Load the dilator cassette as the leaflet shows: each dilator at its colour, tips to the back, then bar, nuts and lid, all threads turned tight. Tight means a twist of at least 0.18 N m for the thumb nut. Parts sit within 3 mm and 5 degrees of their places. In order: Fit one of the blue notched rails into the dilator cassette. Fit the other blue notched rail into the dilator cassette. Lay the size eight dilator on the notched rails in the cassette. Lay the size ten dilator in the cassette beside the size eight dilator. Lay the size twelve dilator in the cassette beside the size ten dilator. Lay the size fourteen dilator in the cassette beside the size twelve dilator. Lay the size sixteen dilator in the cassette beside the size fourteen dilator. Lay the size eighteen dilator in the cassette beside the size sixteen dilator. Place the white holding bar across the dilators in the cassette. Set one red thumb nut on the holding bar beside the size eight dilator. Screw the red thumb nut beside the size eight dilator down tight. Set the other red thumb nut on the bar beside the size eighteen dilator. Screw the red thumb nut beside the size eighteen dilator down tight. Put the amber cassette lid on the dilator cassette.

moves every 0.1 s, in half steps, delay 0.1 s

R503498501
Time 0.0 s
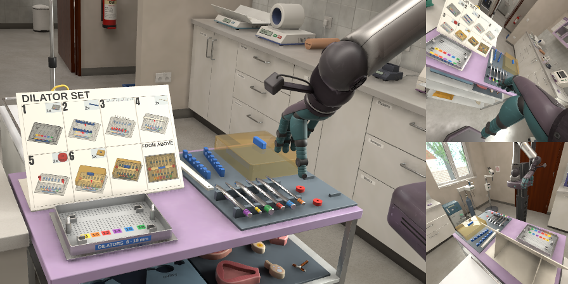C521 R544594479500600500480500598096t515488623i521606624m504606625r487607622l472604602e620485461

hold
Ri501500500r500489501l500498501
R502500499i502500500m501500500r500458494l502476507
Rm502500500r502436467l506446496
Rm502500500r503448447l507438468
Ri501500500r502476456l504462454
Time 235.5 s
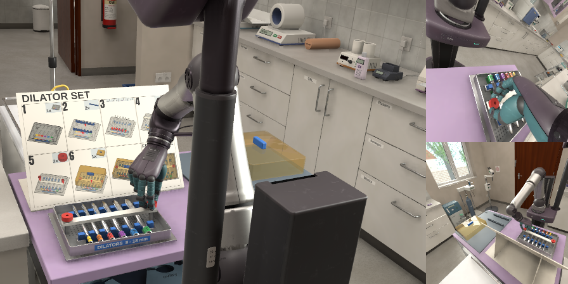C521 R475654540500600501446501416018t515529624i525562626m506562625r491541558l479541552e507559491

R506500498501632502500m500490496r499501499l500501499
R505500497501632502500
R505500497501632502500r499501499
R505498497501630502500
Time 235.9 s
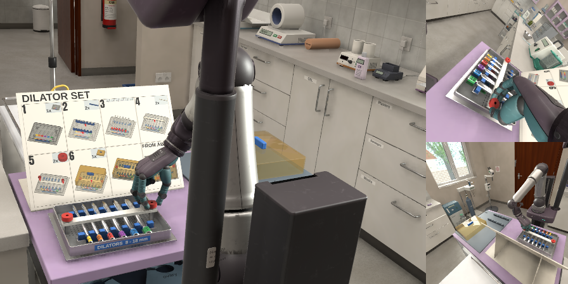C521 R475654541500600500402500478017t515530624i524562626m506562625r490542556l478542551e513553476

R503498498500622500500
R501498497501608502500
R499498498501590502500
R499496498503574501500
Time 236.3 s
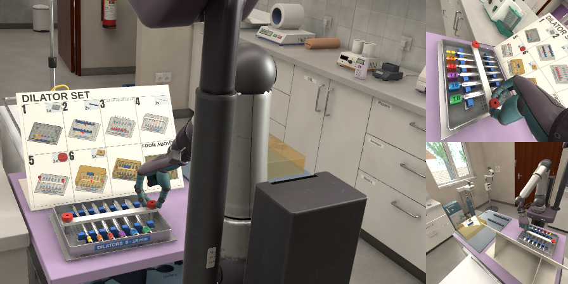C521 R475654541500600500408500540017t515530624i524562626m506562625r490542556l478542551e518551464

R499498498502560499500
R499498498502552499500
R497498499500548500500
R497498499500544500500
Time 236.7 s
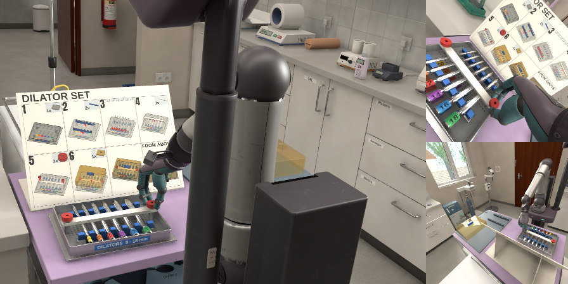C521 R475654541500600500434500575018t515529624i524562626m506561625r490542556l478542551e523550456

R497498499500542500500
R500496500502542499500
R500496500502542499500
R500498500502544499500
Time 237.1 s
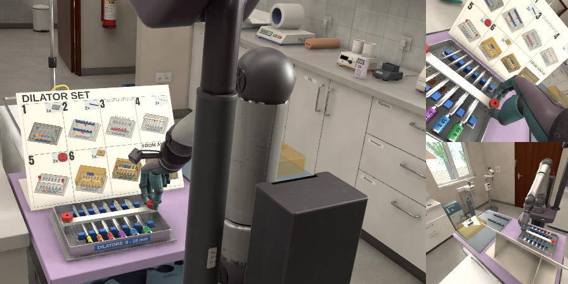C521 R475654541500600500456500590017t515529624i524562626m506561625r490542556l478542551e524550455

R500498500500544500500
R500498500500546500500
R500496500502550499500
R500496500502556499500
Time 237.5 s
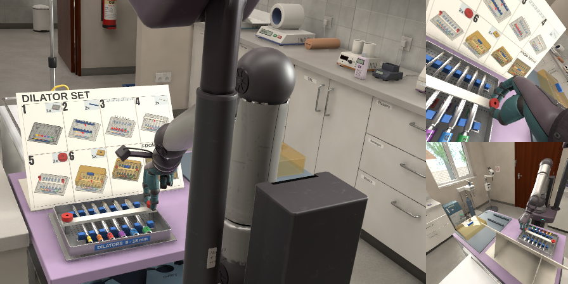C521 R475654541500600499477501597017t515529624i524562626m506561625r490542556l478542551e524550455

R500496500502568499500
R499498498502576499500
R498498497502582499500
R499498496502586499500
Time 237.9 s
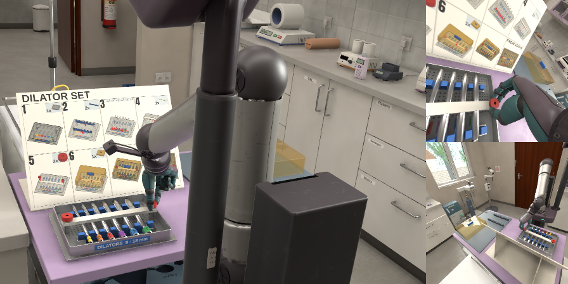C521 R475655540500600500521500598017t515529624i524562626m506561625r490542556l478542551e519550460

R499498496500586500500
R499500496500588500500
R498500497500588500500
R499500498499588498500
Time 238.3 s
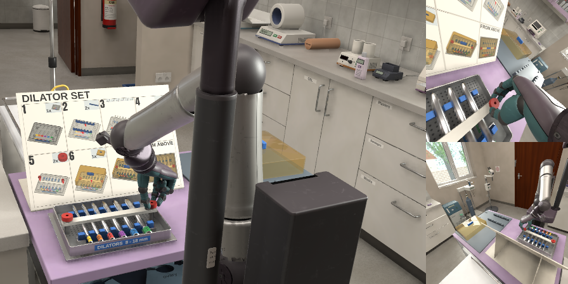C521 R475655540499600501566500575018t514530624i524562626m506562625r490542556l478542551e509552467

R499498498497586499500t506520493r500501500
R501500497497586499500
R501498497498588501500
R499498498500588500500t510520493i498487495
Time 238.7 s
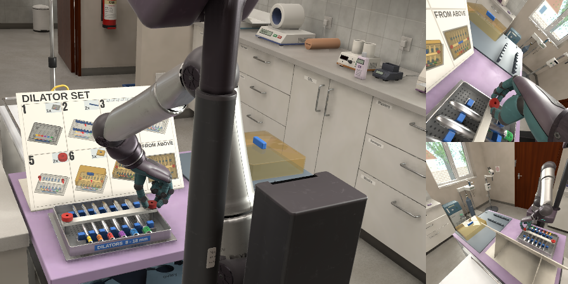C521 R475655540500600501594500533017t511530624i524562626m506562625r490543556l478542551e500555475

R500498500498586501500
R500498500498580501500
R502500496498568501500t509519494m499487495
R502500496498550501500
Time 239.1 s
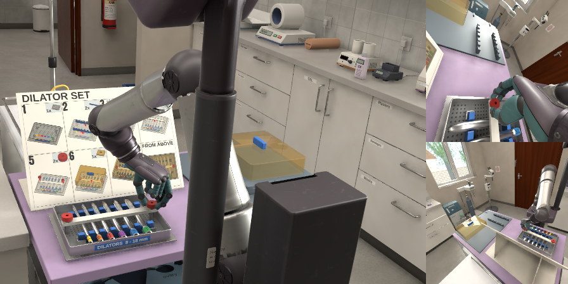C521 R475655541500600501599500484017t513530624i525561625m506564626r490543556l478542551e493559482

R502498496498530501500
Rt510520493m500487494
hold
hold
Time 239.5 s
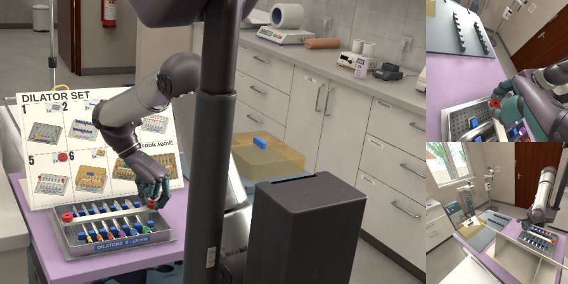C521 R475655541500600501595500468017t513530624i525560625m506563626r490543556l478542551e492560483

Rt507514497i497493498m499491497
Rt502503499i499498499m499498499
Rt500499500i500502500m500502500
R501500497t500497500i501503500m500504500
Rt501494500i500508500m500507500r500500501l500500501
Rt502492500i500510499m500507499r500499502l500498503
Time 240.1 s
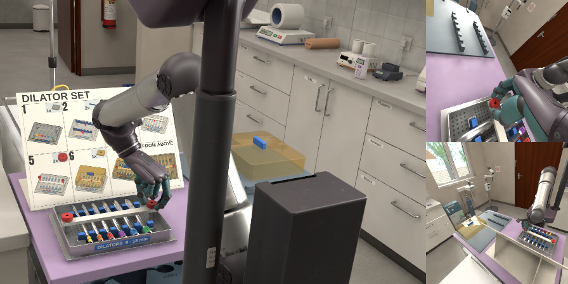C521 R475655540500600501594500467025t512526624i526565625m506567626r490543556l478542551e492560483

Rt502495501i498509500r500498506l501497504
Rt502499500i499503500m500501499r500499504l500499503
R502496499t501501500l500500502
R503484498m500499500r500500502l500500502
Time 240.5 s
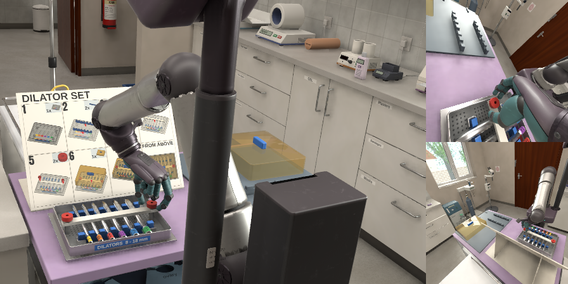C521 R475655540500600500594500467035t515522624i524572625m506572625r490541561l478540555e492561483

R503474498
R504470499r500500502
R503476501i499500500r500500502l501500502
R503484501r500500502
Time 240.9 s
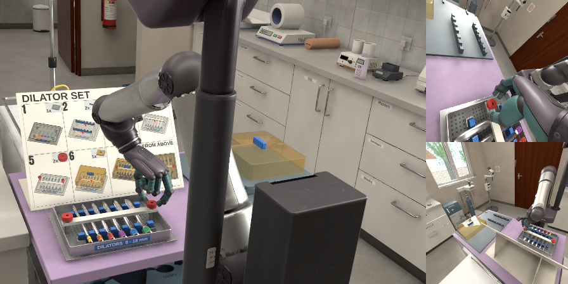C521 R475650540500600500595500467034t515522624i524572625m506571625r490541563l478540557e494560482

R502492499r500500502
Rl500500501
Rr500499501
Rr500499501l500499501
R504494499
R504478499t501505500i500498500m500498500r500500499l501500500
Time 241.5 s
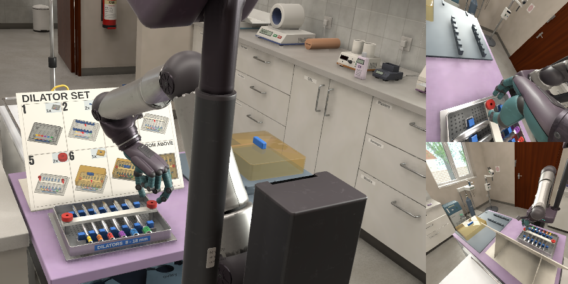C521 R475650540500600500595500467034t515522624i523572625m506571625r490540566l478539559e494559482

R505456504500498500500t501500500i500501500m500501500r500500501l501500500
R506430513500496500500t501504500i500498500m500498500r500500499
R514416529500490500500t500499500i500501500m500501500r500500501
R525414557500484500500t500504500i500498500m500498500r500500499
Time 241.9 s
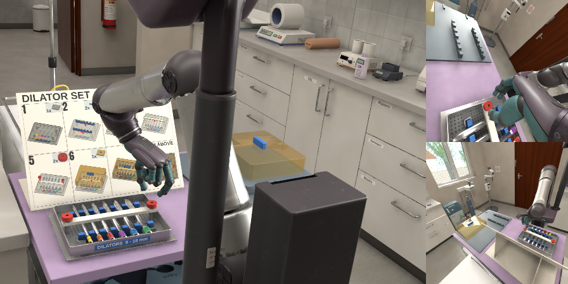C521 R475642542500600500595500469031t516525624i523571625m506570625r490540566l479539559e496558480

R535428582500476500500t500508498i500496499m500496499r500500497l500500498
R541452602500470500500t500510498i500495500m500495499
R545472614502468499500t499496501i500500501m500500501r500500501l500500501
R549488619502466499500i500502501r500500502l500500502
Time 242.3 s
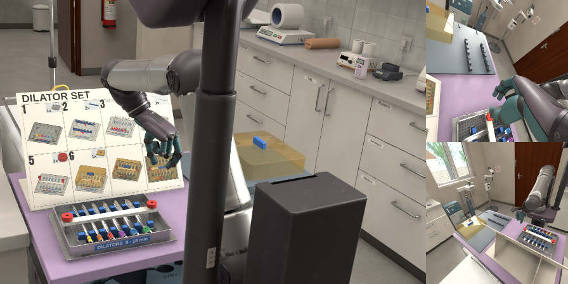C521 R480630556500600500598500483019t516533623i523567625m506566624r490540563l479539558e496559485

R550494620502466499500m500503501
R547498620502464499500t500497500r500500501
R547500620502464499500
R547500620502464499500
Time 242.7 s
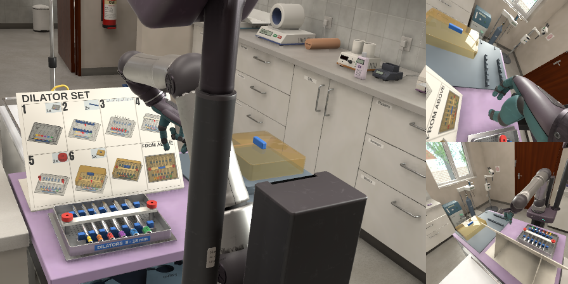C521 R487629574500600500600500500030t514524625i523569626m506569626r490540566l479539560e496563492

R548500621500464500500
R548500621501466502500
R546500618501466502500
R542502609503468501500
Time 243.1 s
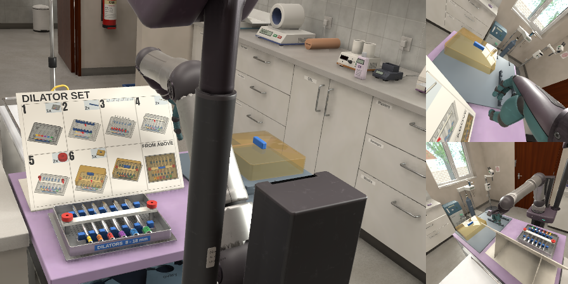C521 R496629597500600499597500523030t515524624i523569626m506569625r490540566l479539560e497571506

R537506597503470501500
R532510582503476501500
R525514565503482501500
R517516541503488501500
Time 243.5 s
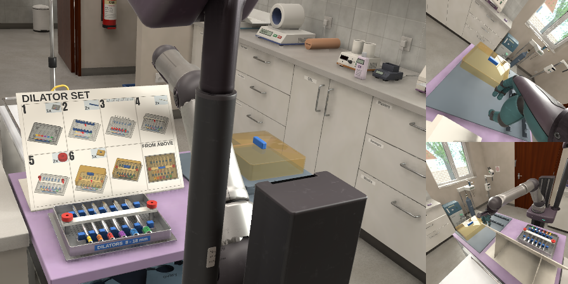C521 R502630614500600500592500539030t515524624i523569626m506569625r490540566l479539560e500578515

R510516522503492501500
R504510509
R501504502500498500500
hold
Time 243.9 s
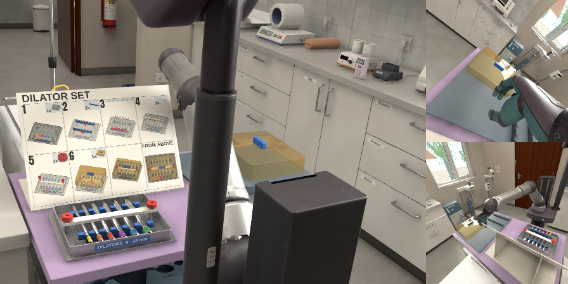C521 R504633619500600501590500543030t515524624i523569626m506569625r490540566l479539560e500579517

hold
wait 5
B500498500
B500490500
B500477500
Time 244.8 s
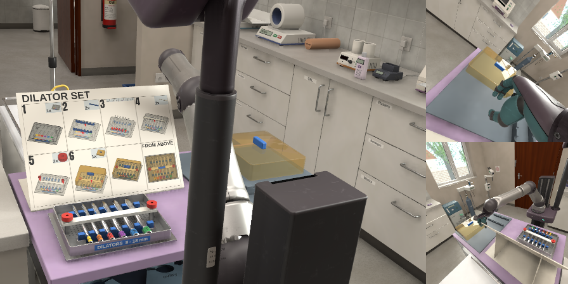C521 R504633619500600500590500544030t515524624i523569626m506569625r490540566l479539560e501579517

B500462500
R508500502 B500449500
B499441500
B499437500
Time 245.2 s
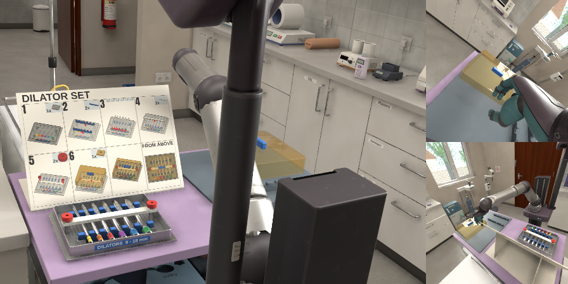C521 R519633627500600500590500543030t515524624i523569626m506569625r490540566l479539560e518580527

B500437500
B500441501
B500449501
B500460500
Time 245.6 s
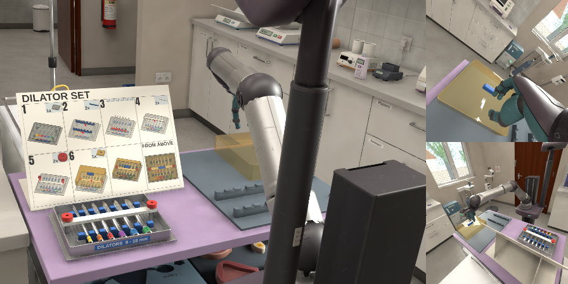C521 R539633637500600500590500544030t515524624i523569626m506569625r490540566l479539560e535579536

B500473500
B500488500
hold
hold
